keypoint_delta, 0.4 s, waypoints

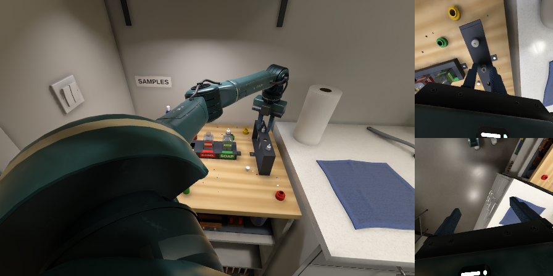R 378 177 3, 0 100 0, -50 0 87, 110. L 227 411 601, -1 100 0, 83 0 -56, 28. Base. Head 60 38. Camera 1416, 0 61 79, 100 0 0

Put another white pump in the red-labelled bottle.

R500500500 L500506500500501501500501501 B500500500
